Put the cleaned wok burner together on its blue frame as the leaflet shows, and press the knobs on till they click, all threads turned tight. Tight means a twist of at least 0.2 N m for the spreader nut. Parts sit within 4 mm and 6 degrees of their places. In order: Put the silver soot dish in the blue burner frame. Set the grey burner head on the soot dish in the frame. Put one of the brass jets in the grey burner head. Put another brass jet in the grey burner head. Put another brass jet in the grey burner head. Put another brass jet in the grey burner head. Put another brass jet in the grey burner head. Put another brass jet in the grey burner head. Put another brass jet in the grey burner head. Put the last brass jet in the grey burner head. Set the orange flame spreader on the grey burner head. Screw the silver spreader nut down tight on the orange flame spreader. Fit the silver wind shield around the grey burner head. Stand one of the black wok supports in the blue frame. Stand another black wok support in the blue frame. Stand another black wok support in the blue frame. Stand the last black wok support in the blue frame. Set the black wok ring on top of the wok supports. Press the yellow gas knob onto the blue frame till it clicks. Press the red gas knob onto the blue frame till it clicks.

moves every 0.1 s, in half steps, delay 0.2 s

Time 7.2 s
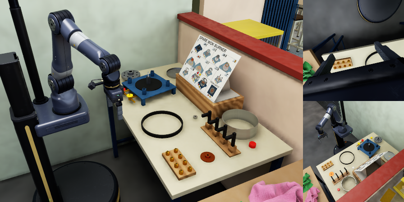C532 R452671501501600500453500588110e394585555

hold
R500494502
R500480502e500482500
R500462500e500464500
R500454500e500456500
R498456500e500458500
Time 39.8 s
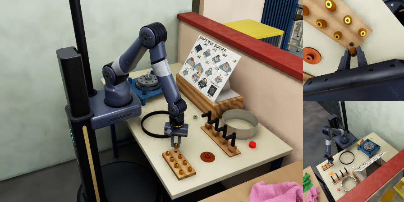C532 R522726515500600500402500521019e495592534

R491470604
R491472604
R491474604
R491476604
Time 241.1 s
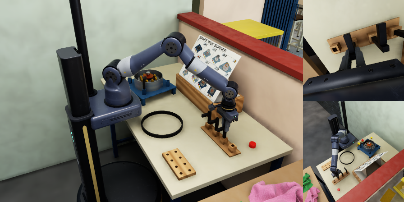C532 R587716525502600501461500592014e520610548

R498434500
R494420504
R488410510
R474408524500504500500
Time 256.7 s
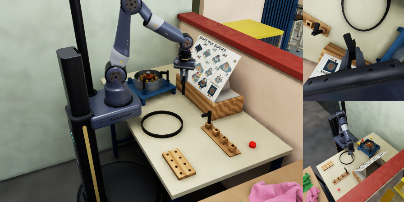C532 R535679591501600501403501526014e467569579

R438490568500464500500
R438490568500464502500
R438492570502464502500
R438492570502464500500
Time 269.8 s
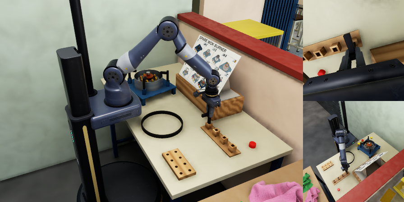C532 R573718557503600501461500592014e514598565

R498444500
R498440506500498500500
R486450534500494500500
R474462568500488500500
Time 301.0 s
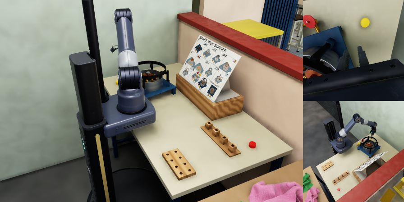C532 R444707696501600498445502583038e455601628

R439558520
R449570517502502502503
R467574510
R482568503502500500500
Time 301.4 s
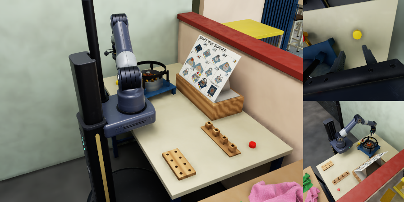C532 R432720700500600499446501584050e448612633

R492550502
R498532500
R502516498
R502504498
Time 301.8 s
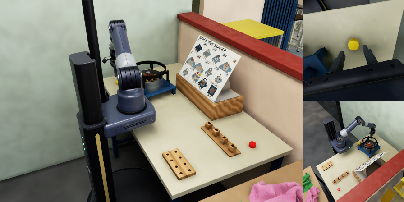C532 R430730701501600499446501584050e446620637

hold
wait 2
R498510498500498500500
R496522496500496500500
R496530496500496500500
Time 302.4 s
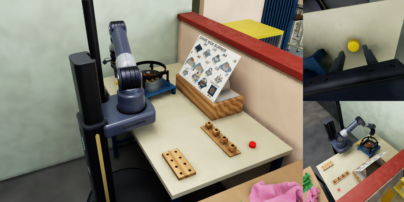C532 R430732701500600499445501584050e446621638

R496532498500496500500
R498528498
R500522496
R502510498
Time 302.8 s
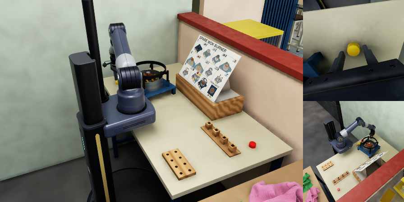C532 R429738701501600499443501582050e445625639

hold
hold
R500498498500500500460
R500498498500500500460
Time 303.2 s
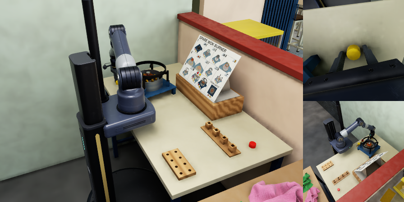C532 R429740701501600499443501582050e445626640

R500498498502500502460
R500498498502500502461
R500498498500500500500
hold
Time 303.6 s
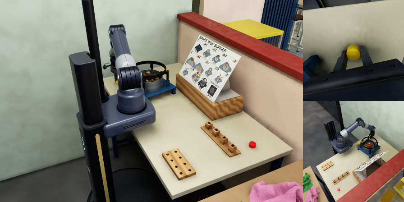C532 R429740701500600500443500582034e445626639

hold
hold
R502476496
R501450490
R500428470500498500500
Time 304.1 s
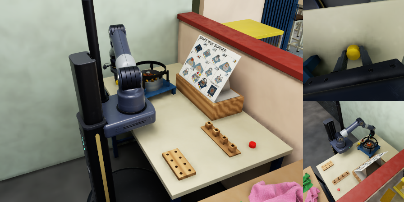C532 R429740701500600500443500582034e445624639

R497422444500496500500
R497432418500492500500
R498454402498490500500
R503470394498490500500
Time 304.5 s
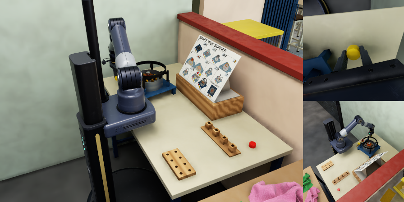C532 R429725692500600500441500581034e445607630

R509478392500490500500
R519480393500490500500
R533480394498490500500
R546480403498490500500
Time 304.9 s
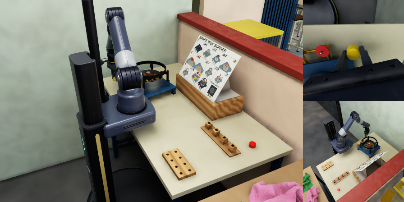C532 R430719669500600501435500576034e446592618

R558480407500490500500
R566482412500492500500
R571488416498492500500
R569506426498492500500
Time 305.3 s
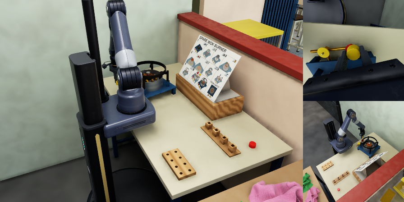C532 R440715648500600501430499571034e453582606

R558524437500492500500
R537532460
R517534481
R504522494
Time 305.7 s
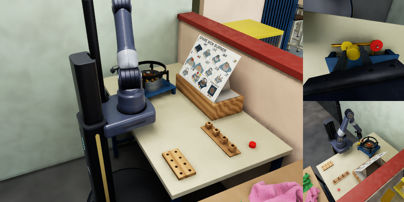C532 R454718633499600501426499567034e459580605

hold
hold
hold
hold
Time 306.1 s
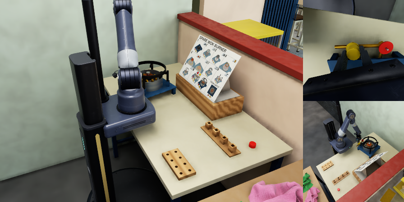C532 R455721632500600500426500567034e459582608

hold
hold
R502500500
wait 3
R504502498500498500500
R508508499
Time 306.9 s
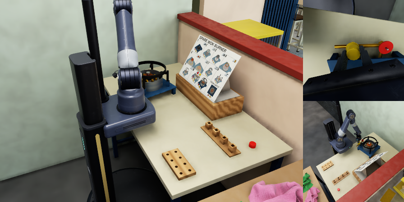C532 R455721632500600500426500567034e459582608

R508512500
R504514500
R500516498
R500518498
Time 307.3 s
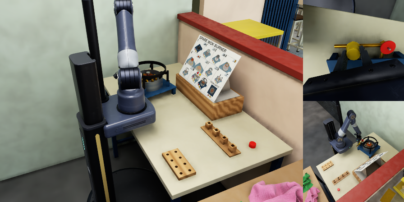C532 R456724633500600500425500566034e459584611

R500518498
R500516498
hold
hold
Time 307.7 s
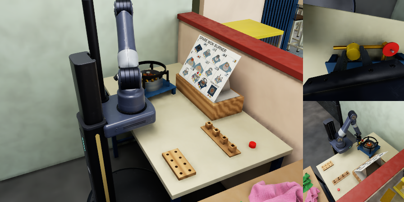C532 R456726632500600500425500566034e459586613

R500510498
R500504498
R500498498
R500492500
hold
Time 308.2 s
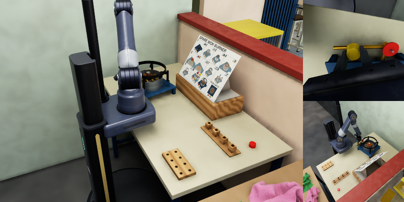C532 R456726632500600500425500566034e459586613

hold
R500492500500500500512
hold
R500492498
R500498496
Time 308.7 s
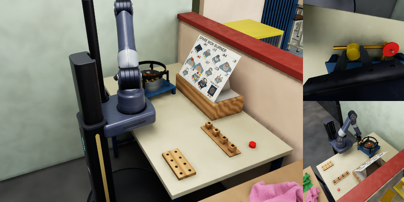C532 R456726633500600500425500566042e459585612

hold
hold
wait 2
R500480498
R502460498
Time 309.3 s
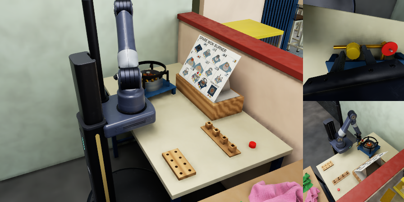C532 R456725632500600500425500566046e459585612

R515446491500502500500
R533442482500504500500
R558456468500506500500
R581476455500506500500
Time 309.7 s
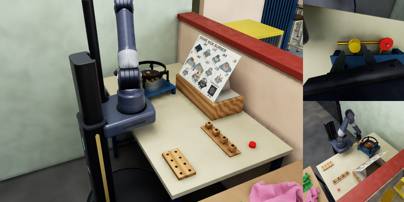C532 R459715631500600500426500567046e462578601

R593492448500508500500
R596500446500508500500
R594506446498508500500
R596508446498508498500
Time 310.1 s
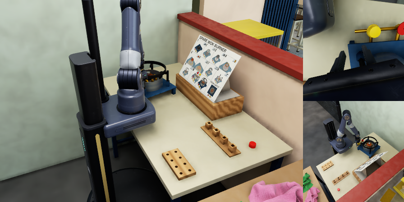C532 R481712619499600500430499572046e473574593

R594510446500508498500
R596510446500508498500
R596510446500508498500
R598510446500508498500
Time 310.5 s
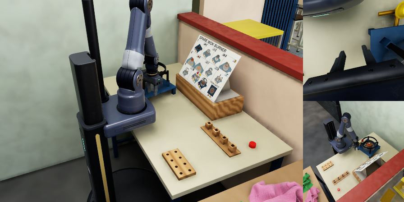C532 R498714609499600500434499575046e486574589

R596510446498508498500
R594510446498508498500
R596510446498508498500
R595510448498508498500
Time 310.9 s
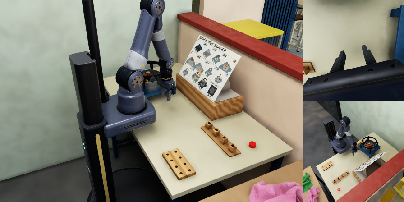C532 R521716596500600500440500580046e500577582

R596512446500508500500
R596512446500508500500
R594510446498508498500
R594510446498508498503
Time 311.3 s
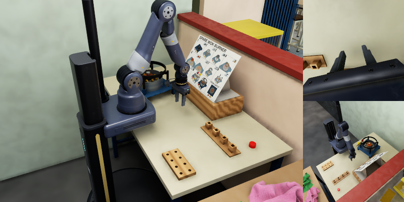C532 R539718586499600501444499583046e512581575

R594510444498508498500
R592510444500508500500
R592510444500508500500
R590510443498508498500
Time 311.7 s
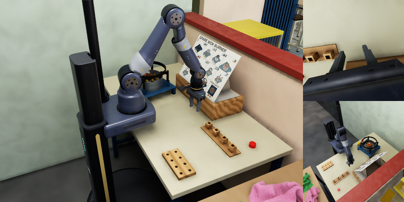C532 R560720575499600500449499586049e522587567

R588510441498508498500
R588510437500508498500
R584510437500508500500
R582510435498510500500
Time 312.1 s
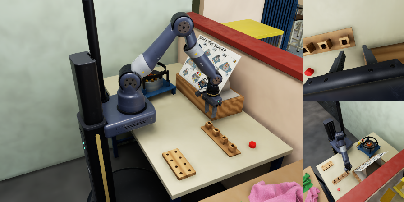C532 R579722562500600500454500589049e532594559

R582508433498510498500
R578508431500508498500
R575510424500508498500
R571510422498508500500
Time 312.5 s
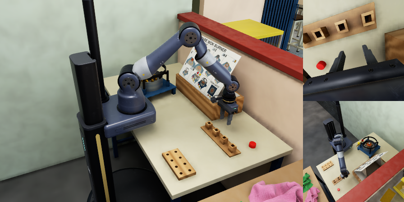C532 R598724547500600500460500592049e540605551

R567508422498508500500
R565510418500506498500
R559514422500506498500
R554516429500506498500
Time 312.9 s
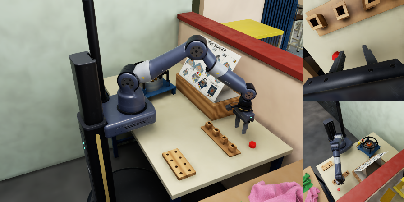C532 R613726530499600500465500594049e547618542

R539516450498506500500
R522514471
R509508487
R502502496500500498500
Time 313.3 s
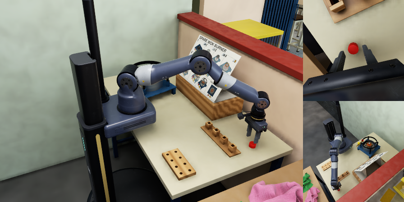C532 R622730518499600499469500595049e551631536

hold
hold
R498498500
hold
R496498500
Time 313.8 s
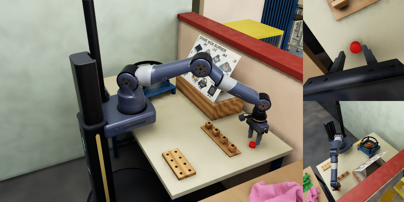C532 R623730518500600500469500595049e551632536

hold
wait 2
R500510506500502500500
R503522510
R503532508500502500500
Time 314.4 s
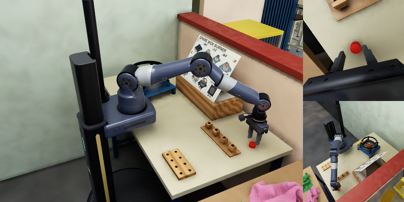C532 R623732519500600500470500595049e551632536

R504532504
R500530502
R498522502
hold
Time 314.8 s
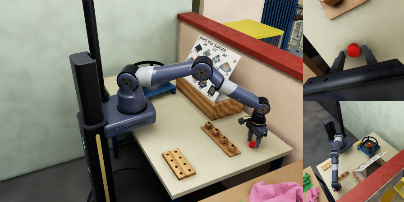C532 R624738520500600500470500596049e553638536

R498502500
hold
R498498500500500500460
R498496500500500500460
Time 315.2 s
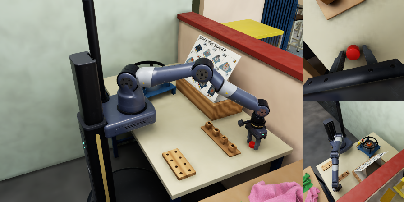C532 R623740520500600500470500596049e553639536

R498498500500500500460
R498498500500500500461
hold
hold
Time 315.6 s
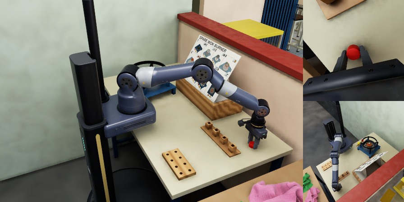C532 R623740520499600500470500596034e553639536

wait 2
R487482509
R471468520
R447460539
R426462556
R416462563
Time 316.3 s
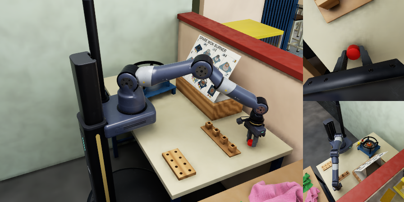C532 R619736523500600500470500596034e550628538

R412466563500500500500
R410468565
R412470565
R412472565
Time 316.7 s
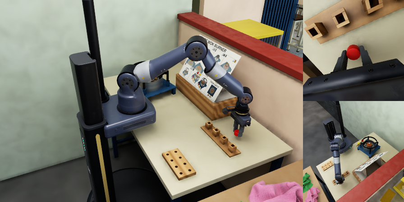C532 R601729536500600499471501596034e542608546

R412472565
R414470563
R412470565
R414472563
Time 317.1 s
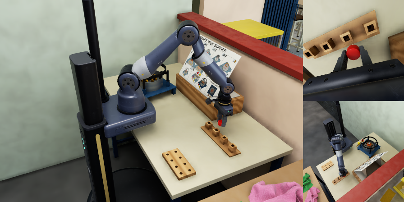C532 R582723550500600499471501596034e532594554

R414472565502498500500
R414470565
R412470563
R412472563
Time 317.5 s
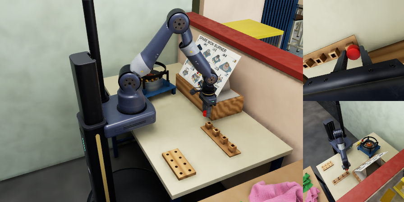C532 R563717564501600499470501595034e520584562

R414472565
R414470565
R412470565
R412472565
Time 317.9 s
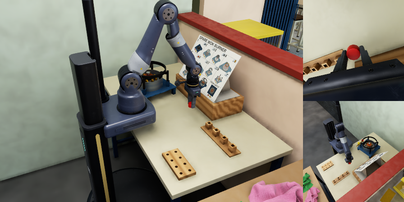C532 R544711578501600499470501595034e506576569

R416472565
R416472563
R414470565
R414470565
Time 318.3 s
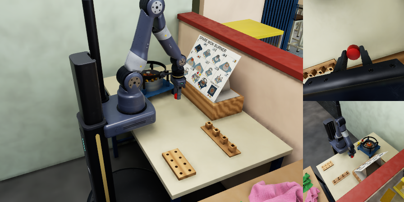C532 R525705592501600499470501595034e490571572

R414472565
R416472565
R414472565500498502500
R416472565
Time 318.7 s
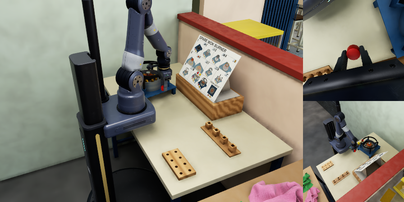C532 R506699606501600499470501595034e477568572

R416472567
R414472569
R414472567
R414472567
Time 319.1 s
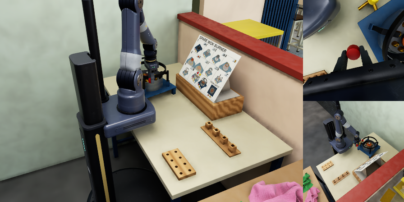C532 R487693620501600499469501595034e470568572

R414470569502500500500
R414472569
R412476569
R412488567
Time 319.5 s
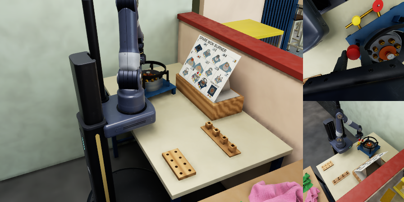C532 R469687634501600500469501595034e466568576

R414506565
R426538558
R441568546
R460592532
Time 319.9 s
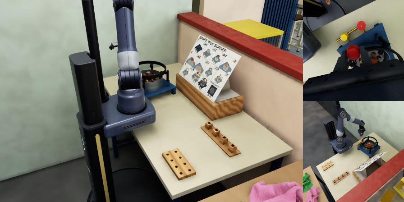C532 R448688649501600499469501595034e460572589

R479604517
R494602506
R500596502
R502574500
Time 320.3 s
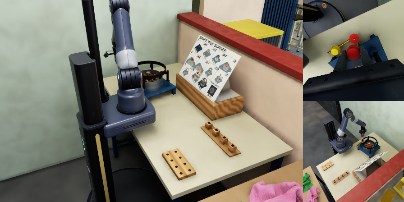C532 R442706653500600499469501595034e454582606

R502548498
R500522498
R500506500
hold
